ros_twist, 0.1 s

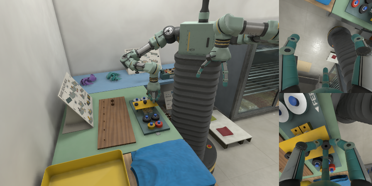R 307 -249 88, 0 0 -100, 19 98 0, 20, tips 0 -17 146, 16 10 146, -17 10 146. L 435 122 361, 0 0 -100, 0 -100 0, 142, tips 0 82 147, 71 -41 147, -71 -41 147. Base. Camera 1268 94 674, -80 -38 -46, -41 91 -4

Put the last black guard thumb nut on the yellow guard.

right_twist: {linear: {x: 0.004, y: 0.010, z: -0.008}, angular: {x: 0.00, y: 0.00, z: 0.18}}
right_gripper: {position: 0.006}
right_thumb: {thumb_x: 0.000, thumb_y: -0.080, thumb_z: 0.040}
right_index: {index_x: 0.110, index_y: 0.070, index_z: 0.070}
right_middle: {middle_x: -0.090, middle_y: 0.050, middle_z: 0.050}
left_twist: {linear: {x: 0.000, y: 0.000, z: 0.000}, angular: {x: 0.00, y: 0.00, z: 0.00}}
left_gripper: {position: 0.142}
left_thumb: {thumb_x: 0.000, thumb_y: 0.000, thumb_z: 0.000}
left_index: {index_x: 0.000, index_y: 0.000, index_z: 0.000}
left_middle: {middle_x: 0.000, middle_y: 0.000, middle_z: 0.000}
cmd_vel: {linear: {x: 0.000, y: 0.000}, angular: {z: 0.00}}
